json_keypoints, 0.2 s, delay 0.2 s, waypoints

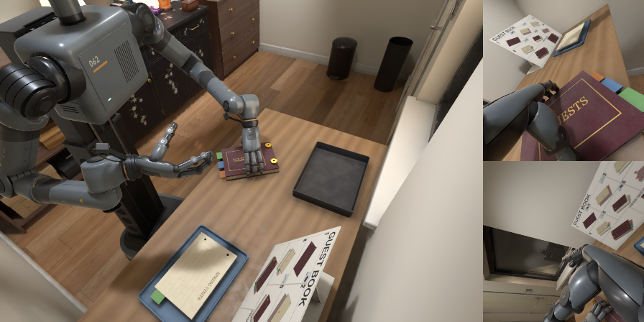R 427 -171 364, 41 89 21, 87 -31 -37, 96, tips 17 -13 122, 29 106 123, 6 107 125, -18 107 121. L 485 113 19, 0 -1 -100, -41 91 -1, 96, tips 21 38 106, 32 -129 107, 6 -129 110, -20 -128 106. Camera 712 -590 812, -23 64 -73, 95 29 -5
{"right": {"points": [378.6, -278.0, 339.0, 376.8, -153.3, 385.9, 478.1, -189.5, 342.4], "thumb": [16.8, -12.7, 121.9], "index": [29.1, 106.0, 123.5], "middle": [5.6, 107.0, 124.6], "ring": [-18.0, 106.8, 121.1]}, "left": {"points": [485.2, 114.0, 138.9, 461.3, 165.9, 18.5, 508.9, 60.1, 19.3], "thumb": [20.8, 37.5, 106.1], "index": [31.7, -128.9, 106.9], "middle": [5.6, -128.7, 109.6], "ring": [-20.2, -127.9, 106.4]}}

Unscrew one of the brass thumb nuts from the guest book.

{"right": {"points": [380.7, -277.9, 338.6, 378.6, -153.1, 385.2, 480.0, -189.0, 341.8]}, "left": {"points": [482.2, 123.1, 132.8, 467.9, 176.3, 11.4, 497.4, 64.2, 14.3], "thumb": [16.3, 28.4, 112.2], "index": [31.7, -124.8, 109.3], "middle": [5.6, -124.9, 110.6], "ring": [-20.3, -127.3, 106.6]}}
